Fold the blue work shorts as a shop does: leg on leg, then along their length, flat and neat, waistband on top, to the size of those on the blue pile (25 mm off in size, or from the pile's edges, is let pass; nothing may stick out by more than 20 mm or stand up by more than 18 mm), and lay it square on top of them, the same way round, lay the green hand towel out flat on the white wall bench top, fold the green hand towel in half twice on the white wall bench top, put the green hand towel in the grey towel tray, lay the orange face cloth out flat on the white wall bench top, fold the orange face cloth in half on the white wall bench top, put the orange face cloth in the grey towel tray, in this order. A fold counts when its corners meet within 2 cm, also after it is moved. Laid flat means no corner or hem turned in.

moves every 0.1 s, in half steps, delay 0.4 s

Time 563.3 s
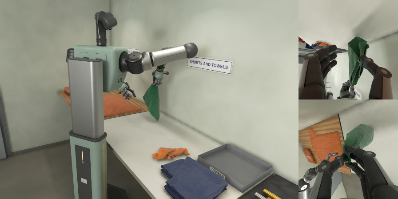C518 R518594657477588542542548423004t500489645i523502646m500511648r477497645e564517560 L467629679564560451558505581060t500540645i523463646m500462646r477462647e358557677

R499498497500490500500 L499494497500504500500
R499498497500492500500 L499494497
hold
R497498497501498498500 L499496497
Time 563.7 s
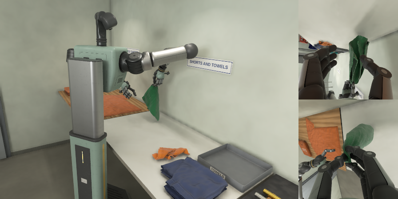C518 R518594657472588539551548429004t500489645i523502646m500511648r477497645e565517560 L468627679561560449561505579060t500540645i523463646m500462646r477462647e361555678

R497498497
hold
hold
hold
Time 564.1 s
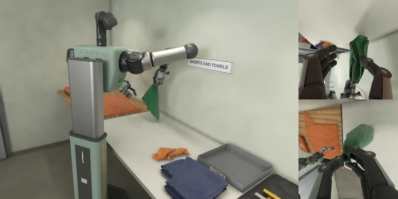C518 R519594657470588537555548431004t500490645i523502646m500511648r477497645e565517560 L468626679561560448562506578060t500540645i523463646m500462646r477462647e361555678

hold
hold
hold
hold
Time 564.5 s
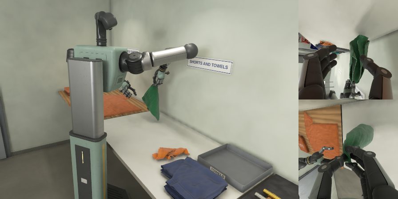C518 R518594657470588537555548432004t500490645i523502646m500511648r477497645e564517560 L468626679561560448562506578060t500540645i523463646m500462646r477462647e361555678

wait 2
L501498496t500497500i500503500m500503500r500503500
L508498496t500495500i500505500m500505500r500505500
L519498494
L526498492t500495500i500504500m500505500r500505500
L534498489t500498500i500501500m500501500r500501500
L539498486500502500500t500494500i500503500m500503500r500503500
L539498486t500498500i500502500m500502500r500501500
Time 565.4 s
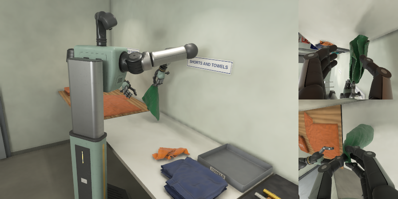C518 R518594657470588537555548432004t500490645i523502646m500511648r477497645e564517560 L469626679561560448562506578056t500538645i523465646m500464646r477464647e362555678

L537498486t500496500i500502500r500503500
L536498483t500500501r500501500
L536498483
L535500481t500501500
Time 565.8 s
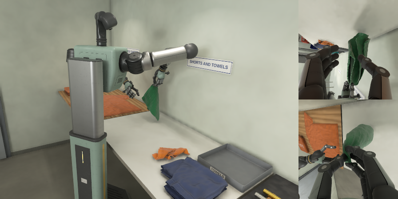C518 R518594657470588537555548432004t500490645i523502646m500511648r477497645e564517560 L477626677560560447562506578049t500534645i523468647m500468646r477468647e369556678

L535504479
L530506481
L526504482
L517502487
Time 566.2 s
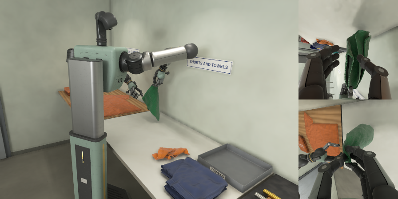C518 R519594657470588537555548432004t500490645i523502646m500511648r477497645e564517560 L485626674560560447563506578045t500532645i523469647m500469646r477469647e376557678

L507500492
L499500496
hold
hold
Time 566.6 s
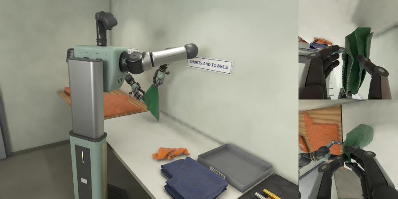C518 R519594657470588537555548432004t500490645i523502646m500511648r477497645e564517560 L494628669560560447563506578046t500532645i523469647m500469646r477469647e383559677

L499498497t500498500i500502500m500501500r500502500
Lt500499500i500501500m500500501r500501500
Lt500495500i500502500m500502500r500502500
L496498499t500499500m500501500
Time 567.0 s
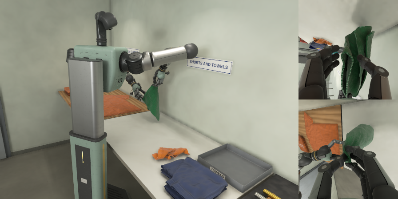C518 R519594657470588537555548432004t500490645i523502646m500511648r477497645e564517560 L494628669560560447563506578046t500532645i523469647m500469646r477469647e383559677

Lt500499500i500501500m500502500
Lt500494498i500504499m500504499r500504499
Lt500499500i500501500m500501500r500502500
Lt500496500i500504500m500504500r500504500
Lt500501500i500499500m500500501r500499500
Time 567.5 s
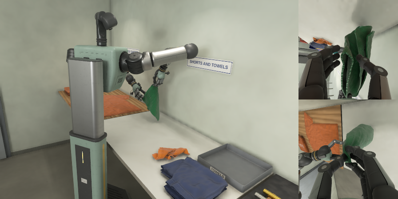C518 R519594657470588537555548432004t500490645i523502646m500511648r477497645e564517560 L495628669560560447563506578042t500530645i523471647m500470647r477471647e383559677

Lt500496500i500502500m500503500r500502500
Lt500499500m500501500
Li500501500r500501500
Lt500495499i500503500m500504499r500503500
Lt500500501i500501500m500502499r500501500
Lt500499500m500501500
Lt500496499i500502500m500503500r500503500
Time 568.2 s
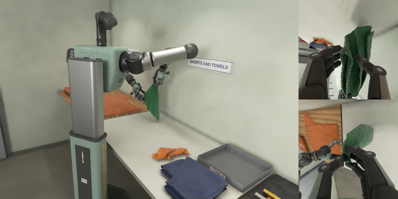C518 R519594657470588537555548432004t500490645i523502646m500511648r477497645e564517560 L494628669560560447563506578034t500526644i523475646m500474647r477475646e383559677

Lt500498500m500502500r500502500
Lt500497500i500504500m500504500r500504500
Lt500500501i500501500m500501500r500501500
Lt500494498i500503499m500503499r500503499
Lt500489497i500505499m500506499r500506499
Lt500487496i500506499
Li500505499m500505499r500506499
Lt500492498i500505499m500505499r500505499
Li500505499m500505499r500505499
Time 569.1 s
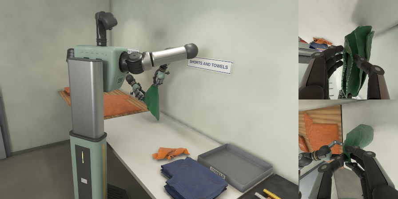C518 R519594657470588537555548432004t500490645i523502646m500511648r477497645e564517560 L494628669560560447563506578019t500518643i523480646m500481646r477481646e383559677

Lt500495499m500505499r500504499
Li500504499m500505499r500504499
Lt500495498i500503500
Lt500495498i500503500m500506499r500503500
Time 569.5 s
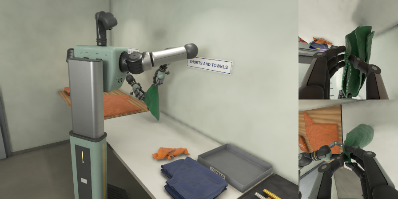C518 R519594657470588537555548432004t500490645i523502646m500511648r477497645e564517560 L494628669560560447563506578006t500509641i523486645m500486645r477487645e383559677

hold
Lt500494498
Li500502500m500506499r500502500
Lm500507498r500502499
Lt500493497i500502499r500503499
Li500503499
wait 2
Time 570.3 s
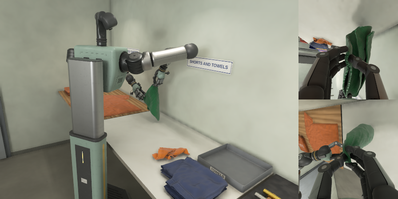C518 R519594657470588537555548432004t500490645i523502646m500511648r477497645e564517560 L494628669560560447563506578004t500508642i523491645m500487646r477492645e383559677

Lm500508498
L496498499
hold
L494498500t500492497
hold
L496498499r500503500
hold
Lr500503499
Lt500491496m500509497
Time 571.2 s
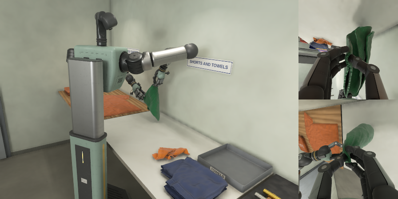C518 R519594657470588537555548432004t500490645i523502646m500511648r477497645e564517560 L494628669560560447563506578004t500508642i523493644m500487646r477493644e383559677

hold
Li500502500r500503499
hold
L498498499499498502500
R496498501499500502500 L498496499
R495496502499502502500 L498494499504496501500i500502499
R496496501499506502500 L496492501506494502500
R498496499499510504500 L491488501507494505500
R500498500499514504500e500496500 L489486502509492505500
R500496500501516504500 L489484502512490507500
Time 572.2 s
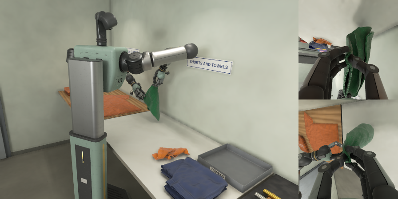C518 R518594657470588537555548432004t500490645i523502646m500511648r477497645e564517560 L494628669560561448562507578003t500508643i523493645m500487647r477493645e383559677

R500496500500520506500 L485482505514488507500e483474507
R501498503497522508500 L485478505517486511500e483472505
R501500503497524508500 L483476505519486511500e487472506
R501500503499526508500 L483478507519486511500
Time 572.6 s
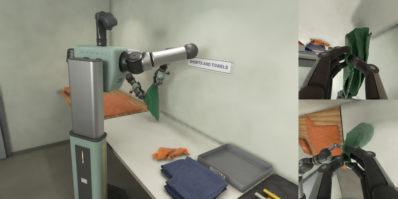C518 R519594657470587538549548427004t500490645i523502646m500511648r477497645e564517560 L493626670560565454558504582003t500508643i523493645m500487647r477494645e380557678

R502500501499528508500 L483478507519486511500
R501502503499526508500 L485476505519486511500
R499504502501526509500 L485478505521486512500
R499504502501526509500 L485478505522488510500
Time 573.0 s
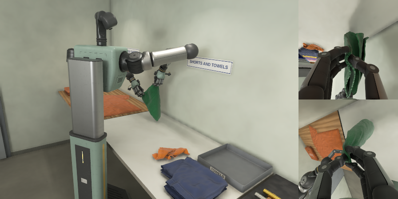C518 R520594658472586542533549420003t500490645i523502645m500511648r477497645e565518559 L491622671559575469549497587003t500508643i523493645m500487647r477494645e375551679

R499504502501526509500 L486478503522488510500
R499504504501528509500 L486480503521488512500
R497506503502528507500 L488480504521488512500
R497510503504526508500e501504503 L488482504521490512500
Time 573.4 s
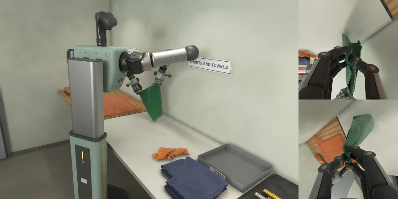C518 R520595659476585547510551414003t500490645i523502645m500511648r477496645e566521557 L487617674554584490539486591003t500508643i523493645m500487647r477494645e375543680

R497510503504526508500e501504504 L488482504521490514500
R497510503504528508500e500504506 L488482504521490512500
R497510503504528508500 L488482504521490512500
R494510504504526508500 L490482505523490513500
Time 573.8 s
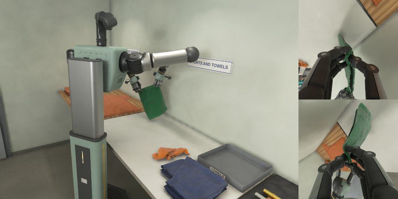C518 R521596660481583553489551415003t500490645i523502645m500511648r477496644e566522556 L485613675547588508533474591003t500508643i523493645m500487646r477494645e379537680

R494512504504526508500 L490484503523492513500e552464487
R494514504505526508500 L490484503521492512500e551452482
R494512504506520506500 L492484504521494512500e555448477
R494512504504512506500 L491486501519494511500e552448474
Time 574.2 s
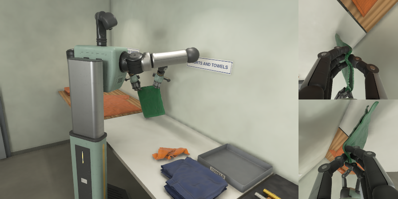C518 R521599661486581557471552420003t500490645i523502645m500511648r477496644e566523556 L483610677538589524530464588003t500508643i523493645m500487646r477494645e385532679

R495510502502506505500 L491488501516494510500e545458476
R495508502503502503500 L493490502514496509500e537472479
R495506502503500503500 L495492502511498506500e533476480
R496506501503500503500 L496494501509498505500e526478482
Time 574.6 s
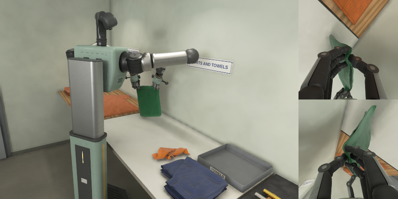C518 R520602663492578562454552428003t500490645i523502645m500511648r477496644e566525558 L481607679529587540529452583003t500508643i523493645m500487646r477494645e396522675

L496494501e518480485
R496500499 Le512486490
L494496498502500501500
hold
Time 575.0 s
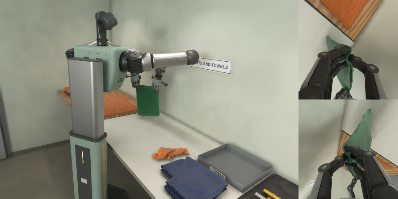C518 R520604664491576564450552430003t500490645i523502645m500511648r477496644e567527558 L480605679522584550530445578003t500508643i523493645m500487646r477494645e405514670

hold
hold
hold
hold
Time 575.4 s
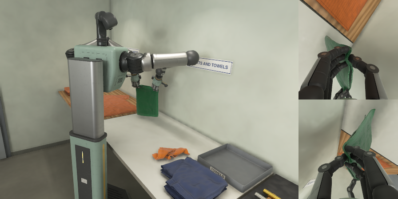C518 R520605664490576564450552431003t500490645i523502645m500511648r477496644e567527558 L480605680520583553530444577003t500508643i523493645m500487646r477494645e407510668

hold
hold
hold
hold
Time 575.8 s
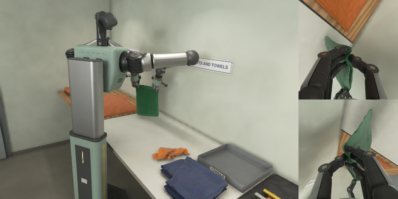C518 R520605664490576564450552431003t500490645i523502645m500511648r477496644e567527558 L480605680520583553530444577003t500508643i523493645m500488646r477494645e407510668

hold
hold
hold
hold
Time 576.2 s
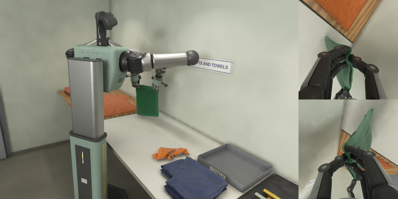C518 R520605664490576564450552431003t500490645i523502645m500511648r477496644e567527558 L480605680520583553530444577003t500508643i523493645m500488646r477494645e407510668

hold
hold
hold
hold
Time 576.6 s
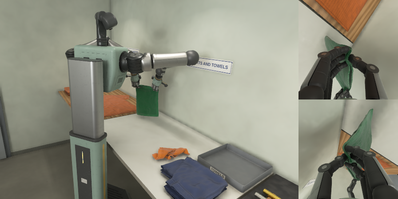C518 R520605664490576564450552431003t500490645i523502645m500511648r477496644e567527558 L480605680520583553530444577003t500508643i523493645m500488646r477494645e407510668

hold
hold
L496500499e504494495
R497500497 Le507488492
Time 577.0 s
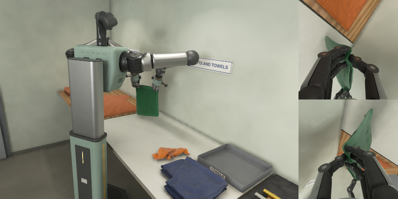C518 R520605664490576564450552431003t500490645i523502645m500511648r477496644e567527558 L480605680520583553530444577003t500508643i523493645m500488646r477494645e407510668

R497502497 L497502497e510488491
R497506497 L497506497e509492493
R497508497503502499500 L495510496501500498500
R497510497 L495510496503500499500
R496514494 L494512494503500499500
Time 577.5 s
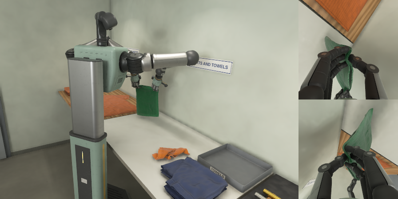C518 R520605664490576564450552431003t500490645i523502645m500511648r477496644e567527558 L480605680520583553530444577003t500508643i523493645m500488646r477494645e408509667

R495514492503502499500 L495514492503500499500
R495514490 L495518492503500499500
R494518487503502499500 L493518489503500497500
R494520487503502499500 L492518487503500497500
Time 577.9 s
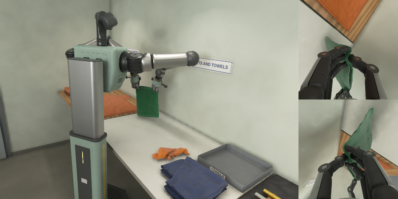C518 R520607664491575565450553432003t500490645i523502645m500511648r477496644e567529558 L480607679520582553530443576003t500508643i523493645m500488646r477494645e409508666

R493518485503502499500 L490518486
R492516482 L489518483
R490516481500500500500 L490518480
R489516477497498501500 L489516477497500501500
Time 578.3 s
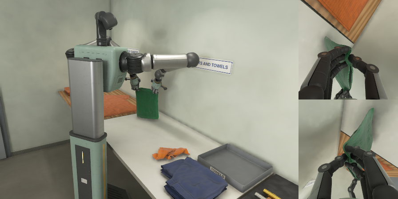C518 R519611662492574566449554433003t500490645i523502645m500511648r477496644e567531557 L479611677521581555529441575003t500508643i523493645m500488646r477494645e411511666

R488512474497498501500 L488512474
R489510473497500501500 L487512472497500501500
R487512472497500501500 L485512471
R487514472497498501500 L487512472497500501500
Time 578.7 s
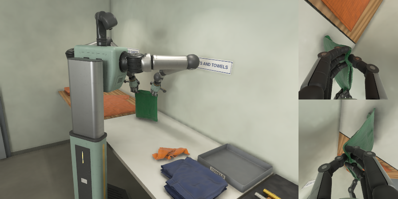C518 R518616659493574567449555434003t500490645i523502645m500511648r477496644e568534555 L478616674522580555529440575003t500508643i523493644m500488646r477494645e414513666

R487514472497498501500 L487514472496500501500
R489514473495500502500 L487514472495500502500
R489514473493500502500 L488514474493500502500e505504498
R486514474492498504500 L488514474490500503500
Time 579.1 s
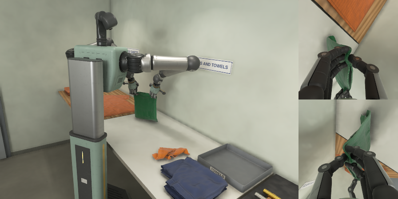C518 R516619653491575565449553432003t500490645i523502645m500511648r477496644e568535552 L476619668521582554529442576003t500508643i523493644m500488646r477494645e415515665

R486514474492498504500 L486514474490500503500
R488514474490498503500 L486516474490500503500
R490514475490500503500 L488516474490500505500
R488514474490500503500 L488516474490500505500
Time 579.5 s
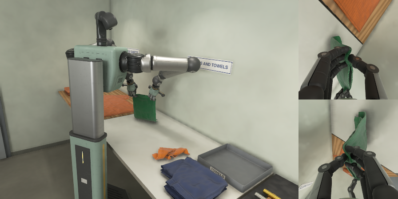C518 R513622647490577563449550430003t500490645i523502645m500511648r477496644e568537550 L473622663520584551530446578003t500508643i523493644m500488646r477494645e417517665

R489516473490498503500 L488516474490500503500
R488516474492498504500 L488516474490500503500m500509497
R490514475492500504500 L488516474490500503500i500502499
R490514475490498505500 L487516476490500505500
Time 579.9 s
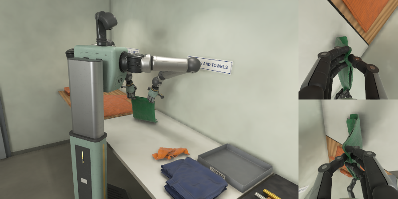C518 R511626641486581556448543426003t500490645i523502645m500511648r477496644e568538549 L471627656517589543532454583003t500508643i523493644m500487646r477494645e417520665

R489516477488498504500 L489516477488500504500
R489516477488498504500 L489516477488500504500
R489516477488498504500 L489516479488500504500
R489516477488498504500 L489516477488500504500
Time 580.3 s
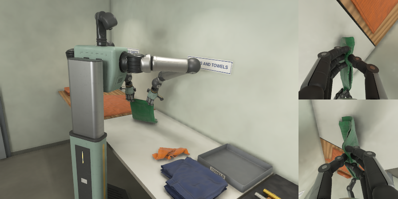C518 R509630636484584552448538423003t500490645i523502645m500511648r477496644e568538548 L469630651515591538533460585003t500508643i523493644m500487647r477494645e417522666

R489516477488500504500 L489516477488500504500
R491516478488500504500 L489516479488500504500
R490516480490498505500 L490516481488500504500
R492514482490498503500 L492514482488500504500
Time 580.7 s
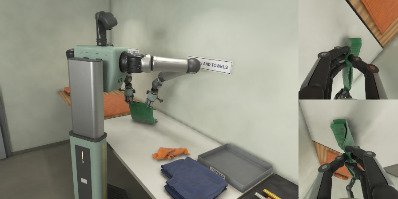C518 R507634631480588544449528419003t500490645i523502645m500511648r477496644e568539549 L467634647511595529534469589003t500508643i523494644m500487647r477494645e415525668

R492512482490498503500 L491512484490500505500
R493510485492498504500e499512504 L493510485492500504500e499508502
R494510487493500502500e499516502 L492510487493500502500
R493508489493500502500 L494508487493500502500
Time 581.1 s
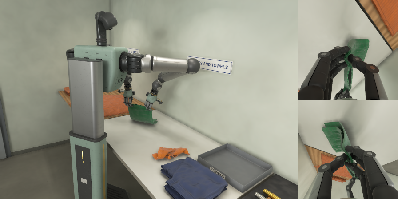C518 R505638626476590535449519416003t500490645i523502645m500511649r477496644e568539552 L465639641508598519535480591003t500508643i523494644m500487647r477494645e414530669

R495506492 L493508491493500502500e492522505
R496504494497500501500 L494506494e492520505
R496502494496500501500 L496504494497500501500e497516503
R496500494 L496502494497500501500e500504500
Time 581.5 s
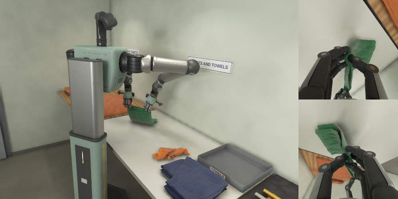C518 R504641623474592530449513415003t500490645i523502645m500511649r477496644e568541552 L464641639505599514536485592003t500508643i523494644m500487647r477494645e413531669

Le500502500
R497500497
R498498499
hold
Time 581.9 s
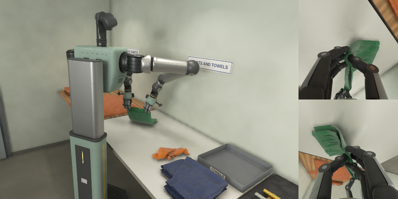C518 R503642622473592527449510414003t500490645i523502645m500512649r477496644e568542553 L464643637504599510536489593003t500507643i523494644m500487647r477494645e412534670

R498498499499500502500
hold
R498498499500500500500
hold
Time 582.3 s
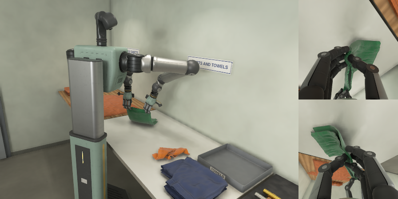C518 R503643621473592526449509414003t500490645i523502645m500512649r477496644e568542553 L463643637504600509536490593003t500507643i523494644m500487647r477494645e412535670

hold
hold
R496498501
hold
hold
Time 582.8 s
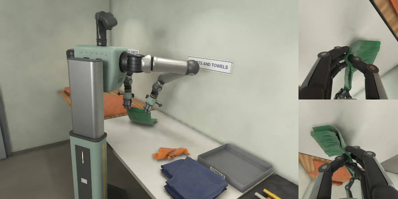C518 R503643621472592526450509414003t500490645i523502645m500512649r477496644e568542553 L463643637504600509536490593003t500507643i523494644m500487647r477494645e412535670

hold
R498496499 L498496499
R499494502500498500500 L499494502
R502490505501498503500 L500490506
R503486510502496505500 L500486511498500499500
R506482513502496507500 L503482516497500501500
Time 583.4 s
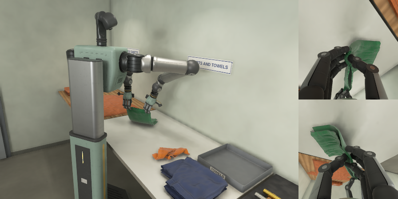C518 R503643622472592526450509414003t500491645i523502645m500512649r477496644e568542553 L463643637504600509536490593003t500507643i523494644m500487647r477494645e412535670

R507478517501494509500 L504478518
R508474520502492511500 L505472521498500499500
R509470522502492511500 L506468525497500501500
R509468522502492511500 L506468525497500501500
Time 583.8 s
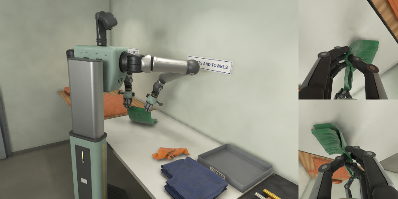C518 R504640623469591526451508413003t500491645i523502645m500512649r477496644e568541552 L464641639504600508536491593003t500507643i523494644m500487647r477494645e411533671

R510466525504492512500 L506466525497500501500
R510466525504492512500 L505464527497500501500
R510466525503492514500 L506466525
R509466522503494514500 L506468524498500499500
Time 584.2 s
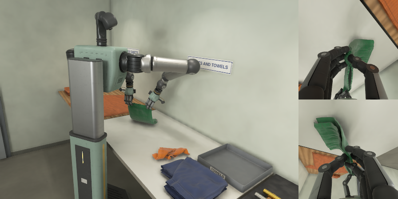C518 R506635628460588526456506410003t500491645i523502645m500512649r477496644e568540550 L466635644502600507536493593003t500507643i523494644m500487647r477494645e408529672

R511466523503498514500 L506464525498500499500
R509466522503498514500 L504464525497500501500
R508466524503498514500 L504464525
R508464524503500514500 L506464525497500501500
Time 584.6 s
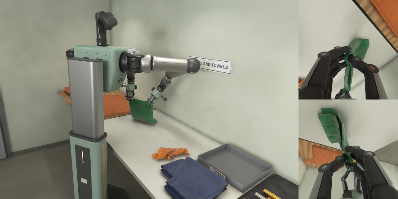C518 R509628634450583525461504408003t500491645i523502645m500512649r477496645e568538550 L468628650502600505536495593003t500507643i523494644m500487647r477494645e406525672

R509466522503500514500 L506464524
R509464522505498515500 L504464523e500474494
R509464522505498515500 L504464523497500501500e502464490
R509464522503498514500 L504462523e505458485
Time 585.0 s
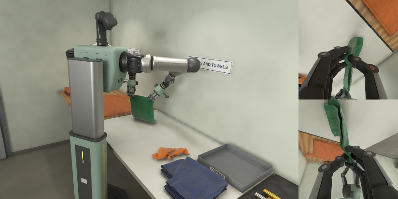C518 R511619640440575527462502408003t500490645i523502645m500512649r477496645e568538550 L470619656501600503536497593003t500507643i523494644m500487647r477494645e403520672

R508466520503500514500 L504464523e502466488
R507468517504500512500 L501468520
R505472515503500510500 L503470516498500499500
R503476514503500510500 L502476513
